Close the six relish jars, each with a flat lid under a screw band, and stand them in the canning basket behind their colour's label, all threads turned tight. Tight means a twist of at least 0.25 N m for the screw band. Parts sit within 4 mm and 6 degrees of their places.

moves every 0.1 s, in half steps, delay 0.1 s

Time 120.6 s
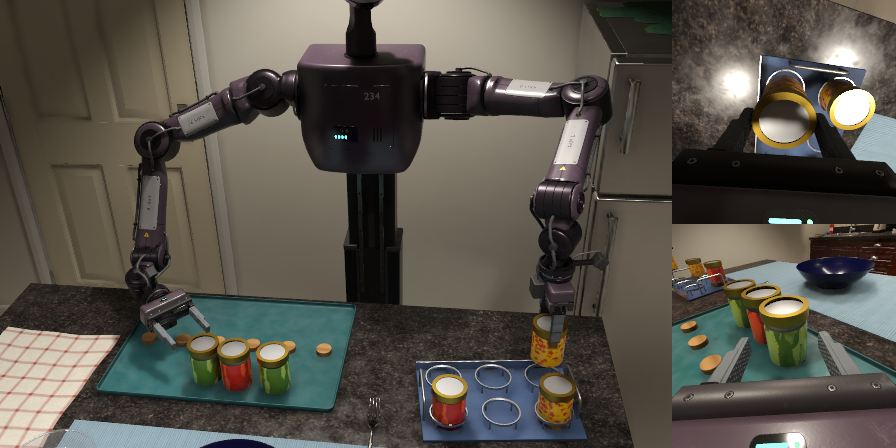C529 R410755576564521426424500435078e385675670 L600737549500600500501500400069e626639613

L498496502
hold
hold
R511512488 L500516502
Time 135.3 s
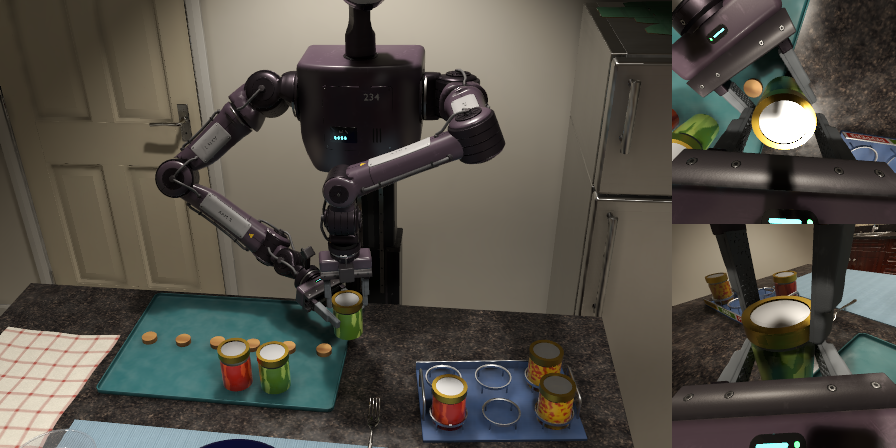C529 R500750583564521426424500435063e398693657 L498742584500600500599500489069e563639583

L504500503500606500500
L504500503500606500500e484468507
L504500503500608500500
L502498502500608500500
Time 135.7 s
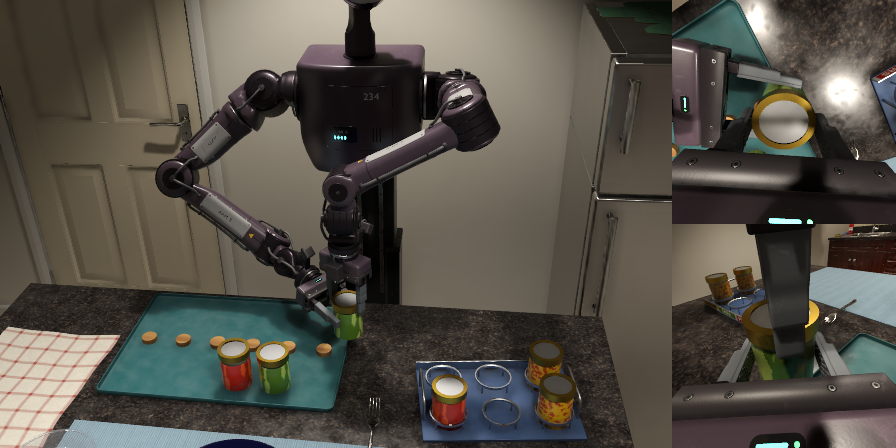C529 R500750583564521426424500435063e398694657 L498742585500600500569500428069e561635584

R502496502 L502500502500608500500
L504500501500604500500e480470510
L505500503500592500500
L504500503500576500500
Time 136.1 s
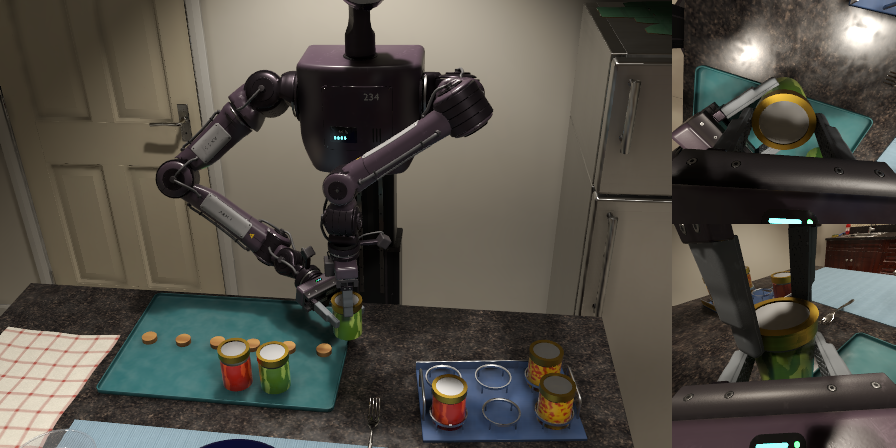C529 R500750582562521424423500437063e398694657 L498742584500600500489500401069e557626586

L502498502500552500500
L502498502502532500500
R503498505500492500500 L502500502500518500500
L504500501500508500500
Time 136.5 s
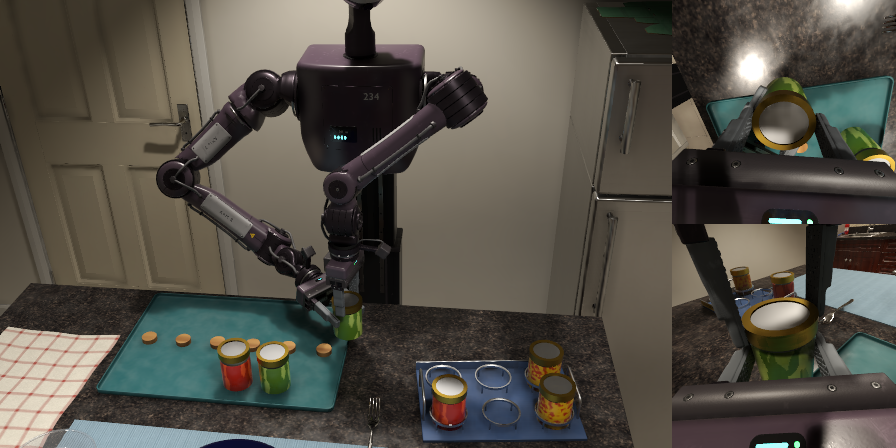C529 R500750583562521425423500436063e398694657 L498742585500600500457500410070e555625587

R504496503
hold
R504498503498500500521
L502498502
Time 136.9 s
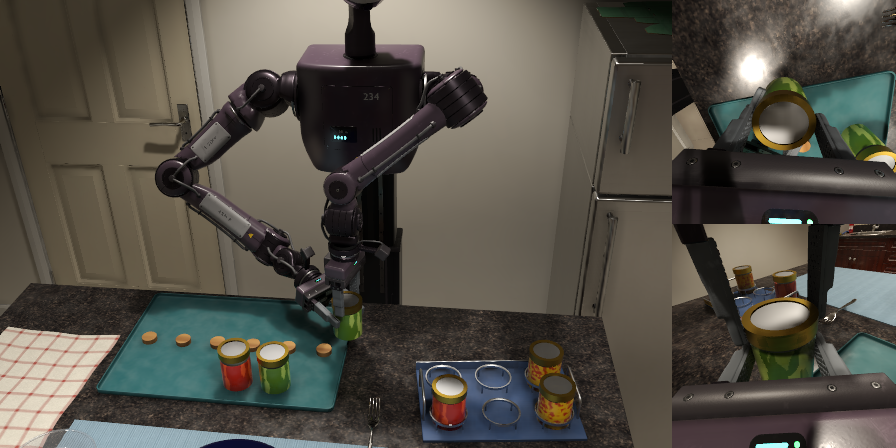C529 R500750582563521426424500435063e398694657 L498743584500600500456500410069e555624587

hold
hold
hold
hold
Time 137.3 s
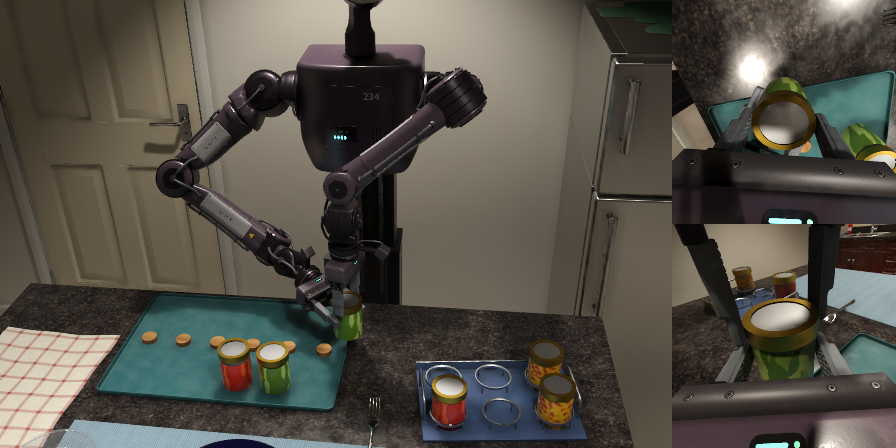C529 R500750582563521426424500435081e398694657 L498743585500600500455500411069e555625587

R501500504 L506494499
R496500509 L519482485
R487500516 L537472469
R473500515500508500500 L565468452e567486499
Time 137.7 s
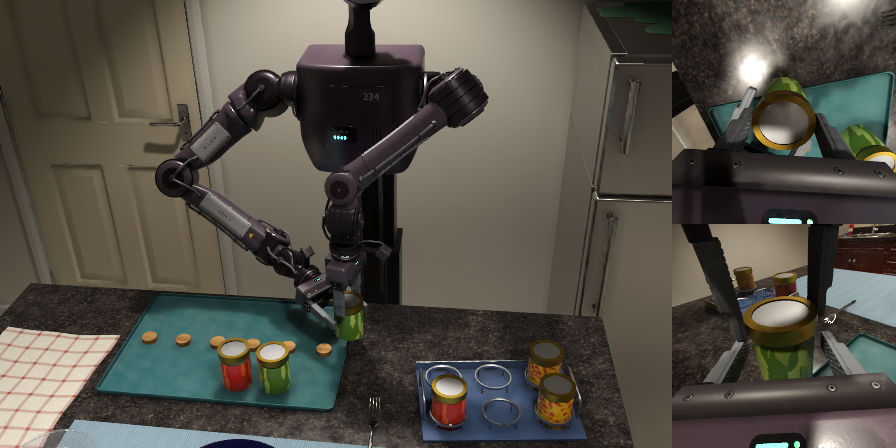C529 R499750584564521426424500435084e397693658 L500741582500600500455500411069e559622587

R461502511500518500500 L592466439500496500500e601508496
R455504499500526500500 L608476440500490500500e619530497
R453504489500532500500 L615490445500484500500e611532506
R453504480500532502500 L614496449500482500500e597528515
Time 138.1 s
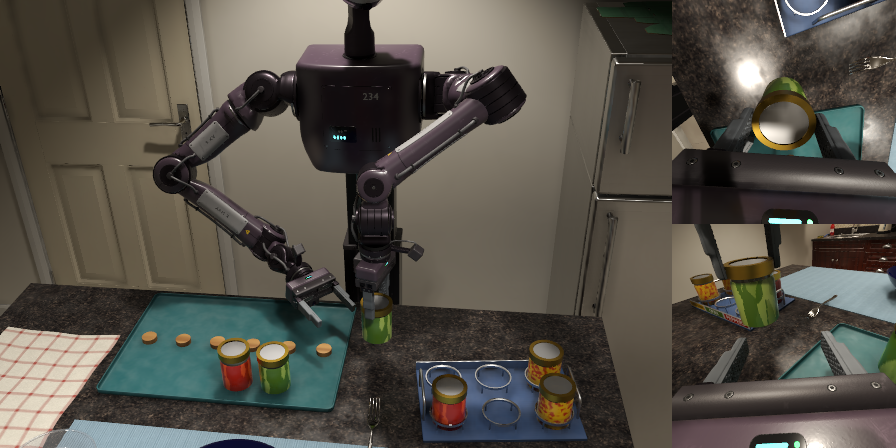C529 R489751584552521417415500447084e396694663 L520736569500600500460500408069e584626588

R453506478500532502500 L612496449498482500500e587524522
R451506478498534500500 L610496449498482500500e581528524
R451506478498534500490 L610496449500482500500e568526526
R454506476500534500500 L606498440500482500500e551530520
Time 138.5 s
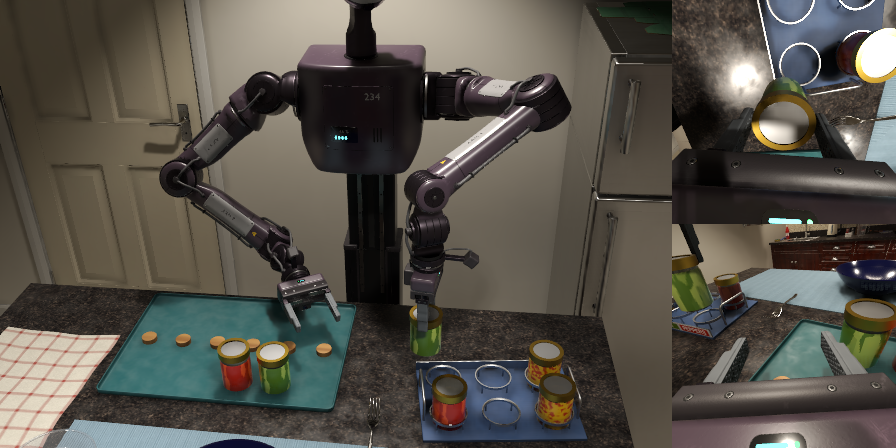C529 R479752579530521407405500470084e400698665 L545736557500600500473500404069e603632594

R452504476500534500500 L598498430500482500500
R451504478500532500500 L584500415500482498500
R451506480500532500500 L568500403498482498500
R453506482500534500500 L547498407498482500500
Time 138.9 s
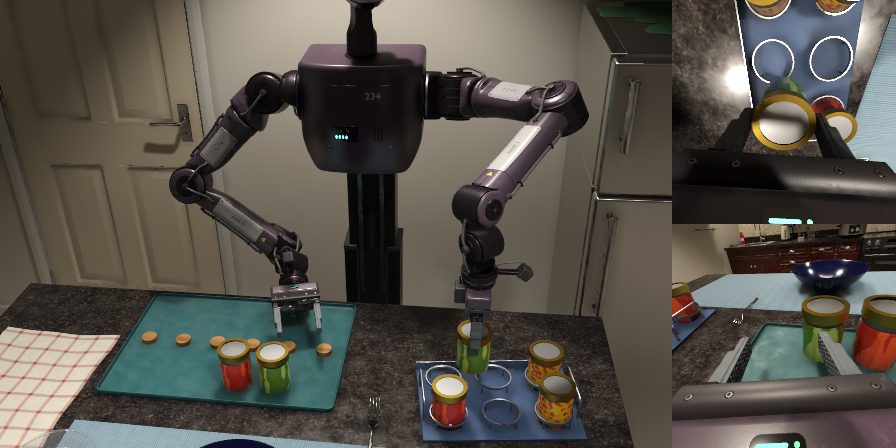C529 R470753574509521403400500491074e404702665 L564736543500600501485501401069e606635595

R458504486500532500500 L534496421498482500500
R469504492500524500500 L523496447498486500500
R478502496500516500500 L512494470498492500500
R490498500 L504494489
